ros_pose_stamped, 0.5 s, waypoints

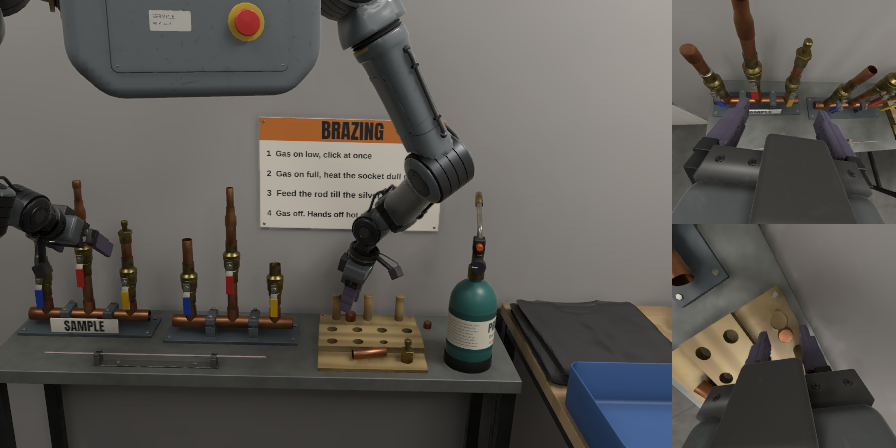R 335 -398 819, 25 12 -96, 75 -65 12, 42. L 375 172 1006, 67 -42 -62, -53 -85 0, 94. Base. Camera -934 153 1472, 88 -35 -32, -37 -93 3
right_pose: {position: {x: 0.3346, y: -0.3981, z: 0.8189}, orientation: {x: 0.899, y: 0.415, z: 0.141, w: 0.001}}
right_gripper: {position: 0.0425}
left_pose: {position: {x: 0.3746, y: 0.1716, z: 1.0061}, orientation: {x: 0.865, y: -0.248, z: 0.420, w: 0.120}}
left_gripper: {position: 0.0940}
base: {forward: 0.0000, left: 0.0000, turn_left: 0.000}

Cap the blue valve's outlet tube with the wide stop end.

right_pose: {position: {x: 0.3376, y: -0.3969, z: 0.7902}, orientation: {x: 0.898, y: 0.416, z: 0.141, w: 0.001}}
left_pose: {position: {x: 0.3750, y: 0.1715, z: 1.0062}, orientation: {x: 0.865, y: -0.248, z: 0.420, w: 0.120}}
